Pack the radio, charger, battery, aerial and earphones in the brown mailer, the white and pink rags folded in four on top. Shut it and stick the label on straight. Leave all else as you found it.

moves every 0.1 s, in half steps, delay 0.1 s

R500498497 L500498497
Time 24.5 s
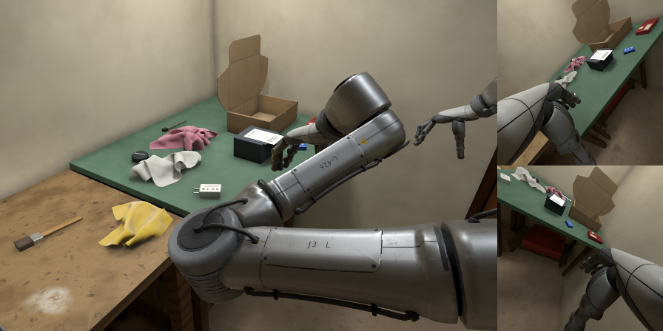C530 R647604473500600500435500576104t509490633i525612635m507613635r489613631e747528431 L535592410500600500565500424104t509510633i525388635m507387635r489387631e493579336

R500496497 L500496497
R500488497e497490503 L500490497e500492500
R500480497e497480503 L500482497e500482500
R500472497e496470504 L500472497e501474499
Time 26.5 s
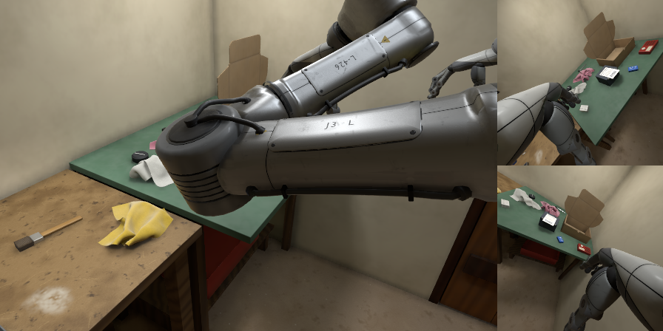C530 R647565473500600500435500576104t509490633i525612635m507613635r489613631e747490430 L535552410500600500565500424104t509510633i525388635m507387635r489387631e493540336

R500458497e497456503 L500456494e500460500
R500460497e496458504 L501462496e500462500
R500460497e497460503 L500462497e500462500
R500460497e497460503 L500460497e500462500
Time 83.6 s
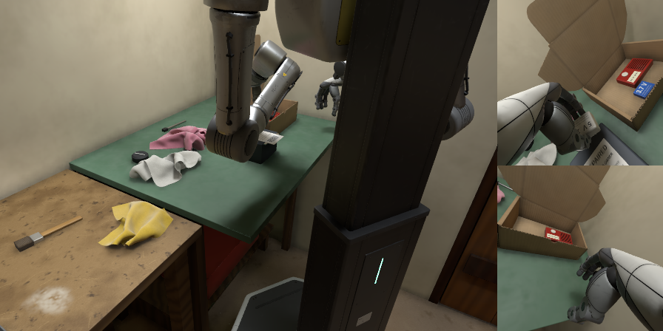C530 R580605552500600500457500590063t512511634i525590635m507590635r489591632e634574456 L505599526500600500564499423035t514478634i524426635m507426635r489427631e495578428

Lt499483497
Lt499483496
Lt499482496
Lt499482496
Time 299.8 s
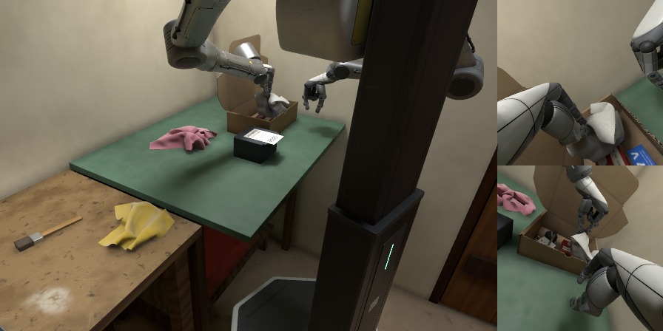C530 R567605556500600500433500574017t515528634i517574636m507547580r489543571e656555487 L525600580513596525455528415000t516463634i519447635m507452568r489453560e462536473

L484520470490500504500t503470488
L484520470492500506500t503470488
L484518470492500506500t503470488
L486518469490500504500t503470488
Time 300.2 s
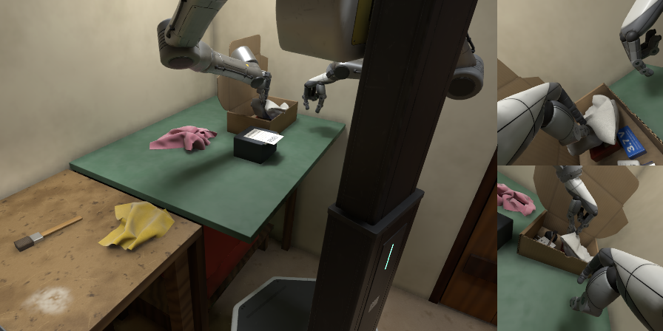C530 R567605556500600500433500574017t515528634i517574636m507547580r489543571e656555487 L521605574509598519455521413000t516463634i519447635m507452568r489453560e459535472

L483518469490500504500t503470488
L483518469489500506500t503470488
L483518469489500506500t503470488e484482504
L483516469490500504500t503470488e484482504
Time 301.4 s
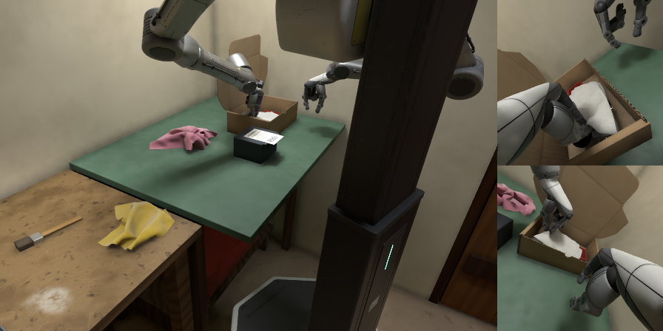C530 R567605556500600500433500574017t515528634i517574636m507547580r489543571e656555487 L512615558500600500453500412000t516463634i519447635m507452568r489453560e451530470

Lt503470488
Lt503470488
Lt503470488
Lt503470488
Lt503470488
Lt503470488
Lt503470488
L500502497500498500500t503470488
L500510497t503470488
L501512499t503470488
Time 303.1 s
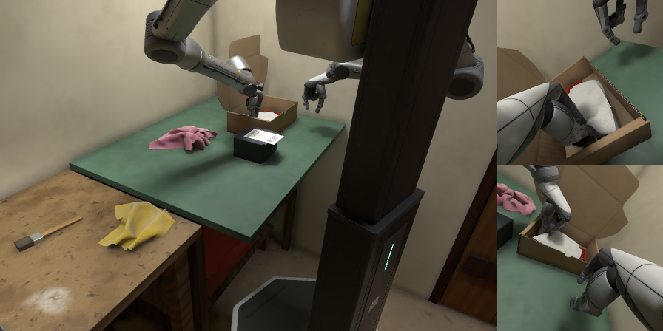C530 R567605556500600500433500574017t515528634i517574636m507547580r489543571e656555487 L512618558500600500454500411000t516463634i519447635m507452568r489453560e452531470

Lt499508500i497478502m500501511r500502509
Lt498511501i496480500m500501508r500501506
Lt498510501i498487499m500500502r500501505
Lt500504500i500497499m500500502r500501503
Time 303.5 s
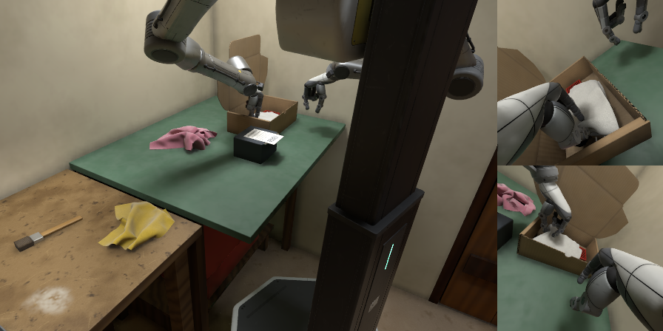C530 R567605556500600500433500574017t515528634i517574636m507547580r489543571e656555487 L512618558500600500454500411013t515470634i516428636m507453579r489456569e452531470

Li500501500
Lt500499500
hold
hold
hold
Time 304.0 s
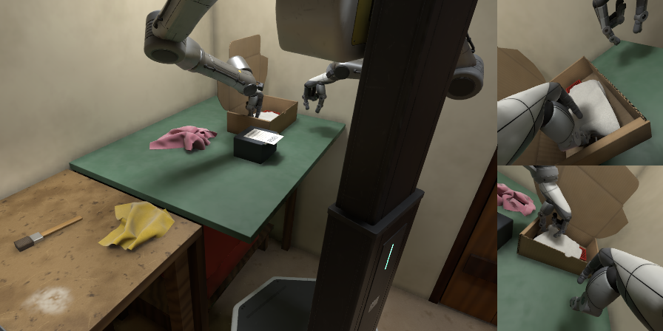C530 R567605556500600500433500574017t515528634i517574636m507547580r489543571e656555487 L512618558500600500454500411015t515471634i516427636m507453580r489457571e452531470

L500488497
L500478497
L500466497
L501456496
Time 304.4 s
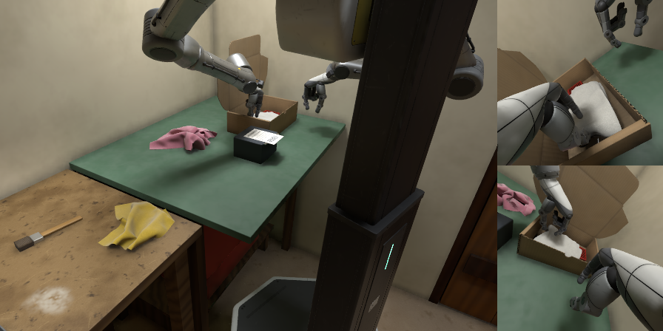C530 R567605556500600500433500574017t515528634i517574636m507547580r489543571e656555487 L512613558500600500454500411015t515471634i516427636m507453580r489457571e450529470

L501448496
L500442494e476458510
L496442484501500499500
L488446472503498497500
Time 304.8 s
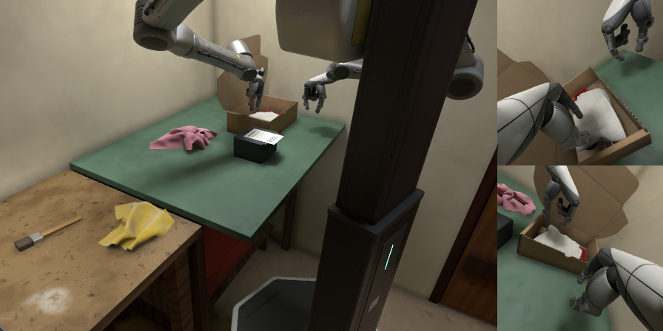C530 R567605556500600500433500574017t515528634i517574636m507547580r489543571e656555487 L512603557500600501454500411015t515471634i516427636m507453580r489457571e447524471

L484458459504496496500
L480470449504494496500
L478478451504494499500
L481484456504494499500
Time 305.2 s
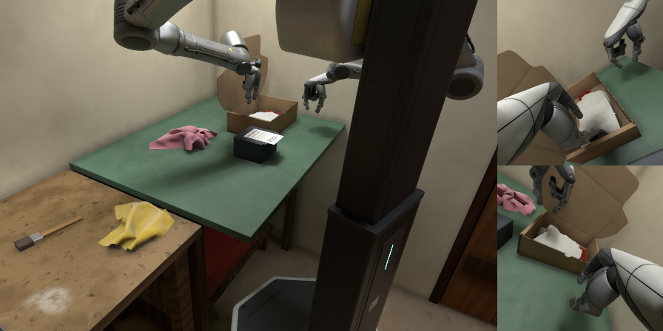C530 R567605556500600500433500574017t515528634i517574636m507547580r489543571e656555487 L507594547502600505458505409015t515471634i516427636m507453580r489457571e436523461

L487488468503496497500
L491492477501498499500
L496496487
hold
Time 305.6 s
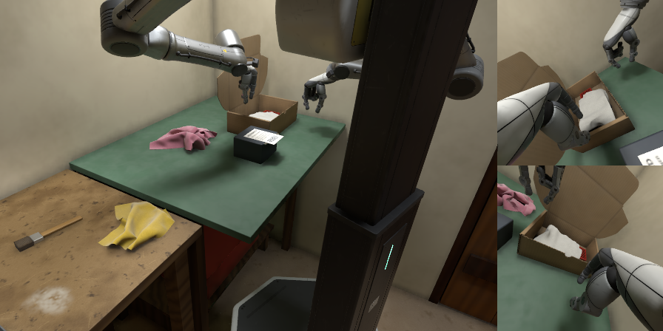C530 R567605556500600500433500574017t515528634i517574636m507547580r489543571e656555487 L505592543503600506460507409015t515471634i516427636m507453580r489457571e433525456

hold
R496496496 L497494486500496500500
R493492493 L493490473501494499500
R489488492501498501500 L487486459501490499500e483506466
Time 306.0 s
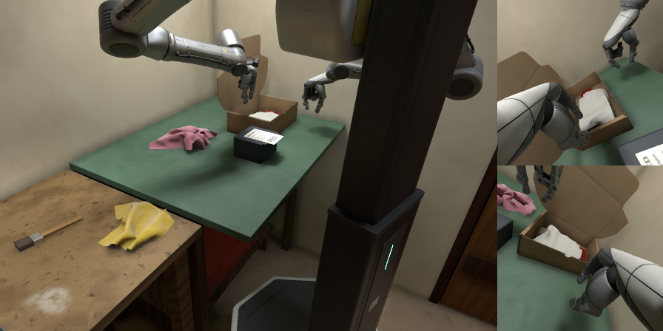C530 R567605556500600500433500574017t515528634i517574636m507547580r489543571e656555487 L505592541503600506462507408015t515471634i516427636m507453580r489457571e432525454

R484484490503498503500 L485484446500486500500e481508459
R483482489503498503500 L483480438501484501500e478512448
R480480489503498503500 L481478431503482500500
R479480490503498503500 L474478429501480499500
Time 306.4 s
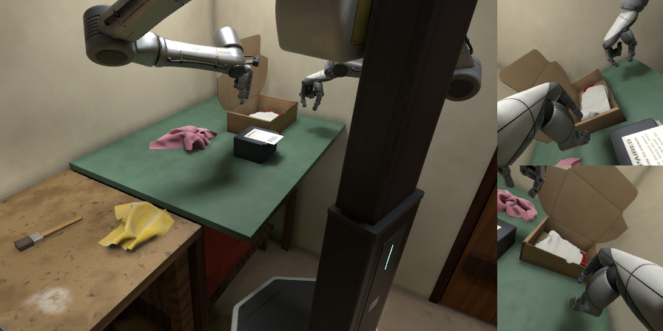C530 R563601554498600501432498573017t515528634i517574636m507547580r489543571e655556487 L501588529502600508472509404015t515471634i516427636m507453580r489457571e428527445

R480480489503498503500 L467482431500480500500
R480480489503498503500 L460486435501478501500
R480480489503496503500 L453490440503474500500e485510427
R480480489503496503500 L450492442503472500500e487508425
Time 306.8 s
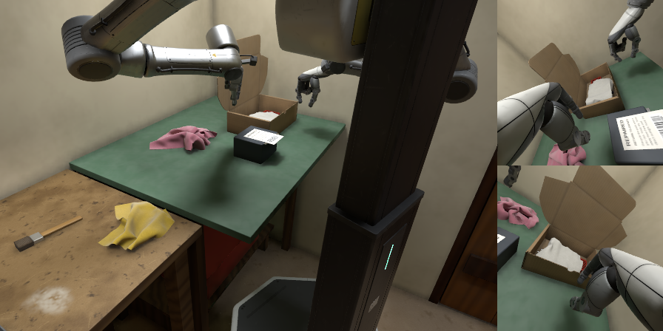C530 R559597552496600504431495572017t515528634i517574636m507547580r489543571e653557487 L493584515501599510488510401015t515471634i516427636m507453580r489457571e424531429

R480482489 L449494444504472501500e491508427
R482482490503498503500 L453494448504476501500
R484484493 L460496455503480500500
R490488493 L469496466501484501500
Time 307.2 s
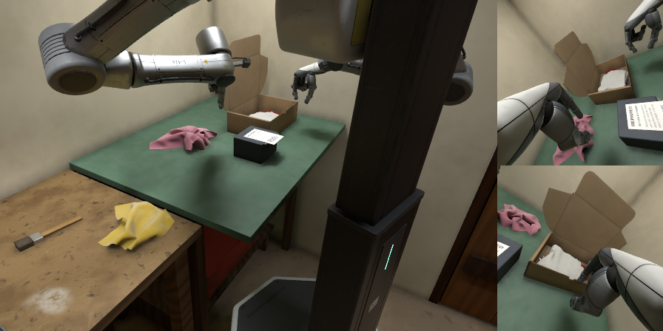C530 R554593550494600506429492570017t515528634i517574636m507547580r489543571e650560487 L482583503500599514510513401015t515471634i516427636m507453580r489457571e421533409

R494492494501500501500 L480496478501488501500
R497496497 L491498489
L499500496
hold
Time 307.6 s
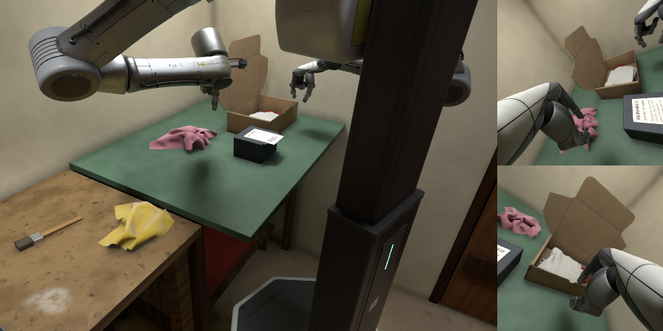C530 R553592550494600506429491570017t515528634i517574636m507547580r489543571e649560487 L479582500498599514515514402015t515471634i516427636m507453580r489457571e421533404

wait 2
L500498497
B500500504
B498500517
B496500534
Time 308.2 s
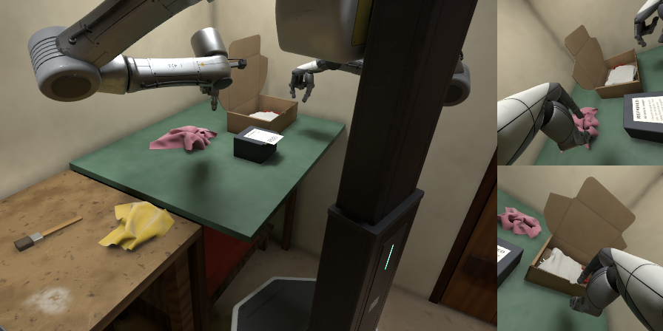C530 R550592550493600506428491569017t515528634i517574636m507547580r489543571e648560489 L477582498498599514517514402015t515471634i516427636m507453580r489457571e422533401

B494500549
B493500559
B492500563
B492500560
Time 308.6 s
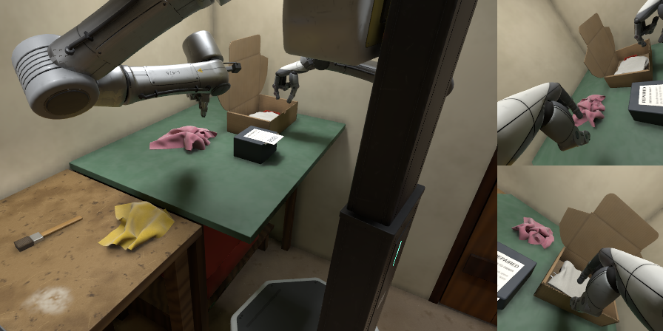C530 R532592544492600505417491555017t515528634i517574636m507547580r489543571e639560501 L469582480496599513533514407015t515471634i516427636m507453580r489457571e431533376

B494500552
B496500539
B497500522
hold
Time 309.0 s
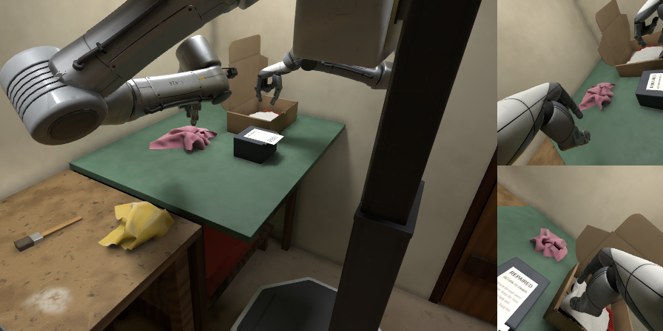C530 R521592538492600504411491545017t515528634i517574636m507547580r489543571e632560508 L465582468494599513544514411015t515471634i516427636m507453580r489457571e439533361

hold
hold
R501498499
hold
hold
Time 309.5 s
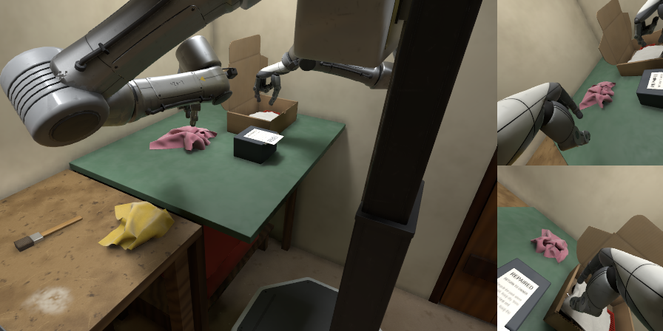C530 R520592538492600504411491545017t515528634i517574636m507547580r489543571e631560508 L465582468494599513544514411015t515471634i516427636m507453580r489457571e440533359

L499498501
L490500516501500504500
L475504540503500508500e507524527
L457504567504498510500e517542542
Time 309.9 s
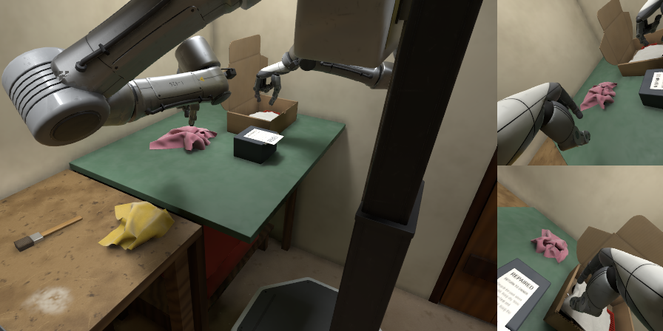C530 R520592538492600504411491545017t515528634i517574636m507547580r489543571e631560508 L462583472491599514543516411015t515471634i516427636m507453580r489457571e440535362

L440504590506496514500e525552561
L424504605506492514500e535558576
L413504611504488513500e545564589
L406506607503486511500e556566597
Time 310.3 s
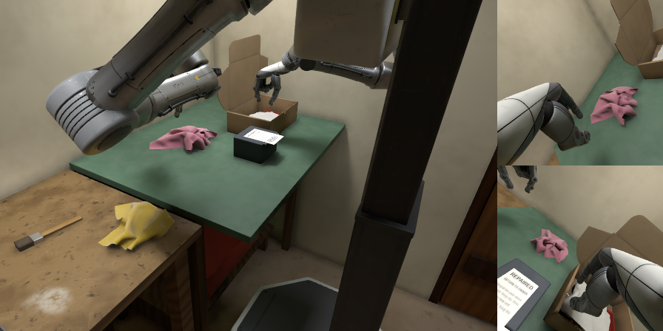C530 R520592538492600504411491545017t515528634i517574636m507547580r489543571e631560508 L448584491483597516546522414015t515471634i516427636m507453580r489457571e444544373

L407516594501482504500e567564600
L416530577497482497500e576556600
L433546557494482492500e580548596
L452560540493484487500e578538586
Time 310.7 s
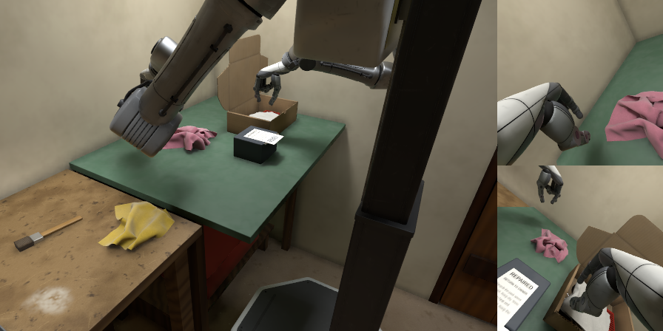C530 R520592538492600504411491545017t515528634i517574636m507547580r489543571e631560508 L427591512484598510558518420015t515471634i516427636m507453580r489457571e462558400

L473566524493488484500e573528574
L493564513494492483500e564518560
L504554507494494486500e548512545
L509538503497496492500e531506531
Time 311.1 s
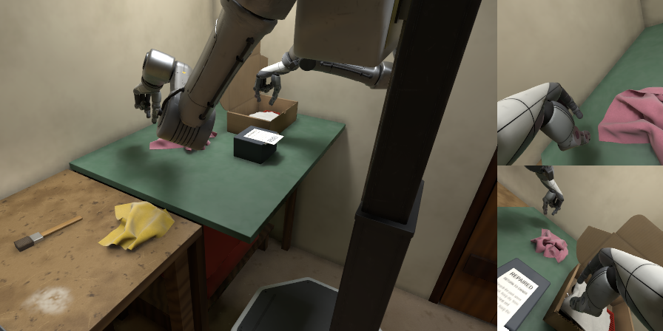C530 R520592538492600504411491545017t515528634i517574636m507547580r489543571e632560508 L424605516496600503564505423015t515471634i516427636m507453580r489457571e474562414

L506516500e516504515
L503502497500500500500
hold
hold
R500498497
